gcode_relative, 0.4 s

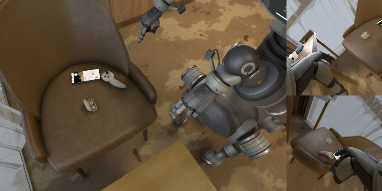R 330 -384 674, -1 0 -100, 100 1 -1, 13, tips 19 39 69, 18 92 103, 5 36 63, -9 34 56, -19 32 50. L 432 -20 715, 1 0 -100, -100 1 -1, 81, tips 13 11 103, 20 -89 104, 5 -89 105, -9 -33 57, -18 -32 51. Camera 691 103 1203, -30 -41 -86, -85 53 4

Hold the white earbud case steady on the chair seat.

T1 G91 G1 X39.7 Y0.4 Z-5.9 A2.0 B3.5 C2.6 S13.2
T2 G91 G1 X18.1 Y-35.2 Z-16.5 A4.7 B-5.1 C-10.0 S80.6
T2 M100 (ring) 0.0 -0.3 -0.9
